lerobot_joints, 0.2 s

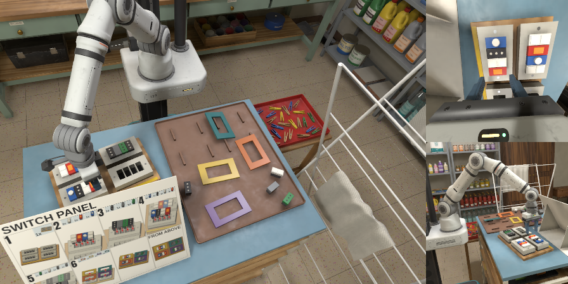R joints 33 38 91 0 51 44, 551 -320 943, 0 1 -100, -98 -21 0, 55. Torso joints 505. Base. Camera 1052 -190 1779, -51 28 -81, 35 93 10
{"j1.pos": 33.2, "j2.pos": 37.6, "j3.pos": 91.2, "j4.pos": 0.3, "j5.pos": 51.4, "j6.pos": 44.5, "grip.pos": 50, "t1.pos": 504.8, "forward.pos": 0.0, "left.pos": 0.0, "turn_left.pos": 0.0}

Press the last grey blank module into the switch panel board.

{"j1.pos": 29.3, "j2.pos": 33.8, "j3.pos": 93.4, "j4.pos": 0.3, "j5.pos": 53.0, "j6.pos": 41.2, "grip.pos": 52, "t1.pos": 504.7, "forward.pos": -0.2, "left.pos": 0.0, "turn_left.pos": 0.0}
